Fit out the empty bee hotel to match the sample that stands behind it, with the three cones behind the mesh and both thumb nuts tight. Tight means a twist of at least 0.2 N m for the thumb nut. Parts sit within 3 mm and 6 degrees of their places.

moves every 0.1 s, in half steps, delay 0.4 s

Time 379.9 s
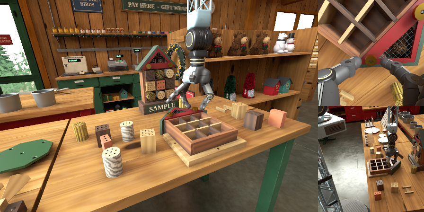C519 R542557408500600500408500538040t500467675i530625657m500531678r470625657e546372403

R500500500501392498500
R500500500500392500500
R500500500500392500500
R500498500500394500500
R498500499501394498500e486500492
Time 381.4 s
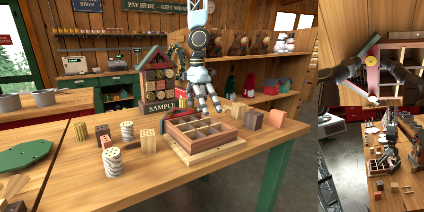C519 R542557407500600500530500404040t500467675i530625657m500531678r470625657e540372399

Rt500504500m500495500
Rt500504500m500495500
Rt500504500m500495500
Rt500504500m500495500
Rt500504501m500501500
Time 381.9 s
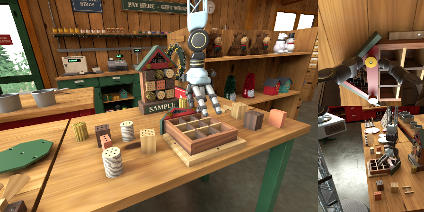C519 R542558408500600500529500404032t500471675i530625657m500526678r470625657e539373400

Rt500501500m500496499
R500500500500516500500t500505498i500495504m500488496r500495504
R500500500500556500500t500510496i500493506m500480492r500493506
R500500500500592500500t500512495i500492506m500479491r500492506
R500500500500608500500t500513496i500492506m500479492r500492506
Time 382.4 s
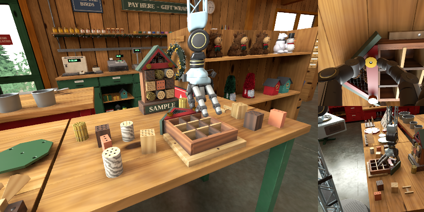C519 R542558408500600500529500404023t500476676i530625657m500522679r470625657e539373399

R500498500500610500500i500492506r500492506
R500498500500608500500t500512496i500492505r500492505
R500498500500608500500i500492505r500492505
R500500500499608502500i500492505r500492505
R500500500501608503500i500492505r500492505
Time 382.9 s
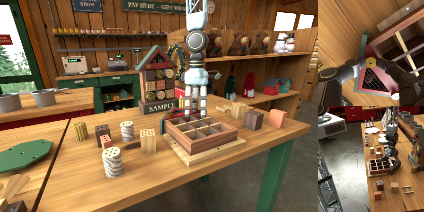C519 R542559407500600500467500406019t500477675i530615665m500519678r470615665e541373401

R500498500500608500500i500492505r500492505
R500498500500608500500i500491504r500492504
R500500500500608500500
R501500498500608500500
R501498498500608500500i500499501r500498501
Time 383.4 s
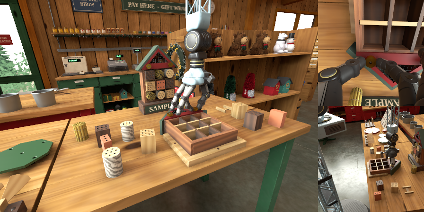C519 R542559408500600500404500473019t500477675i530603672m500520678r470603673e544373402

R501498498499608502500
R499498497499608502500
R499500497500608500500
R499500497500608500500
R498498499500608500500
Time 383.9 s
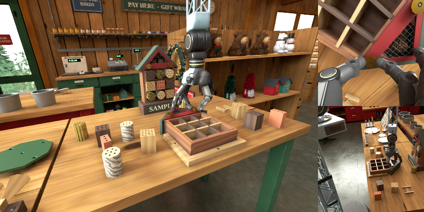C519 R542558408500600500423500564019t500477676i530595676m500519678r470596676e545373403

R500498500499610502500
R498498499499608502500
R498498499500608500500
R498498499500608500500e538504518
R498498499500608500500
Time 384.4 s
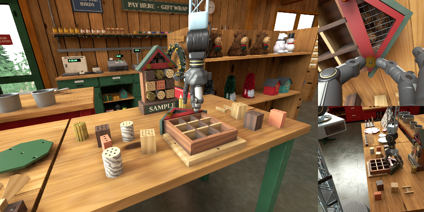C519 R542559408500600500508500600019t500477676i530595676m500519678r470595676e548373404

R500498500500608500500
R502500501500608500500
R502498501502608501500e609522539
R502498501501604503500
R502500501501592503500
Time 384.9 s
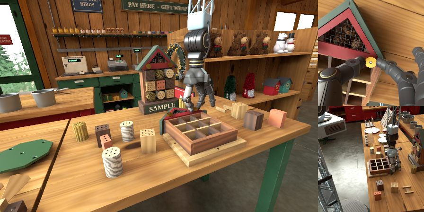C519 R542559407500600500587500550019t500477676i530595676m500519678r470595676e556374408

R499498502499556502500
hold
R499500502500502500500
hold
hold
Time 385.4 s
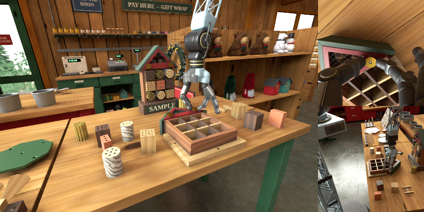C519 R542559407500600500594500465019t500477676i530595676m500519678r470595676e578379416

Rm500481492
R500498500t500506498m500491497
R500496500t500499500m500499500
R502494501m500501500
R502494501t500499500
R500494500t500499500m500500499
R498496499500494500500t500499500m500501500
R498498499500460500500t500495500i500504498m500506500r500504498
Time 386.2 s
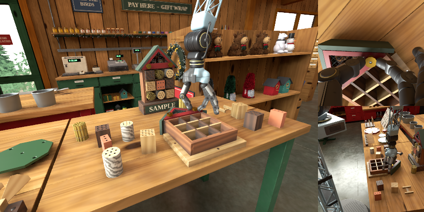C519 R542558408500600500592500462022t500476676i530595676m500521679r470595676e580380416

R500498500500424500500t500491500i500516491m500510500r500516491
R500498500500402500500t500493500i500519489m500508500r500522487
R498498499500396500500t500496500i500519488r500519488
R501500498500394500500t500499500i500514490r500514490
R500500500501392498500i500510492r500508493
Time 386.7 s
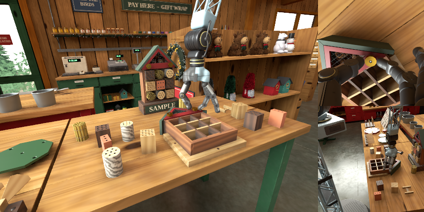C519 R542557408500600500598500478029t500472676i530597675m500525678r470597675e578378416

R501500498501390498500i500506495r500505495
R499500497501390498500i500504497r500503497
R503500499500392500500i500502498
R502500501500392500500r500505496
R500500500500392500500i500501499r500505496
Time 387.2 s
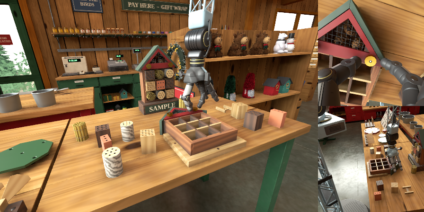C519 R542557408500600500576500565040t500467676i530622660m500531679r470621660e558373409

R499500497501390498500i500504496
R501500498501392498500r500501499
R500500500500392500500r500501499
R502500501500392500500i500504496
R502500501501392498500r500502498
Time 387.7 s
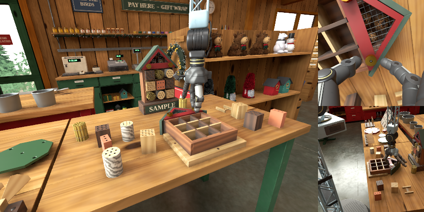C519 R542557408500600500489500599040t500467676i530622660m500531679r470624658e550372405

R500498500501392498500
R498498499500392500500
R500500500500390500500
R502500501500390500500
R500500500501392498500
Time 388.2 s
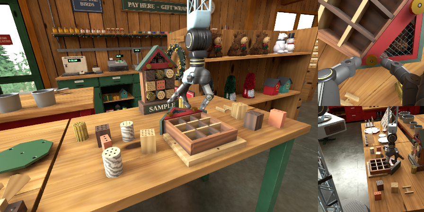C519 R542557408500600500412500547040t500467676i530622660m500531679r470623659e546372403

R500500500501392498500
R500500500500392500500
R500500500500392500500
R500500500500392500500
R498500499500392500500
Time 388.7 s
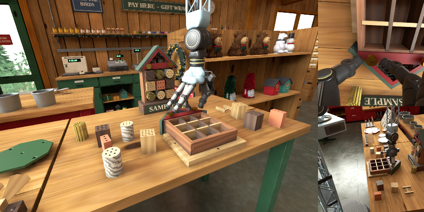C519 R542557408500600500411500454040t500467676i530622660m500531679r470623659e544372402

R500500500500392500500e490500494
R500500500501392498500e485500491
R500500500501392498500
R498498499500386500500e472500484
R500500500500414500500e474502485
